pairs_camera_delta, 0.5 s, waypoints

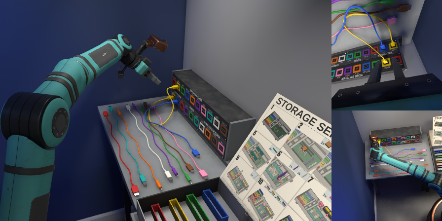R -42 -132 1232, 65 52 56, -33 -46 82, 29. Camera 641, 2 -88 -48

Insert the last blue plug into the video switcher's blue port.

position x=+50 y=+59 z=-103 rotation rx=-0.8 ry=+28.3 rz=+15.3
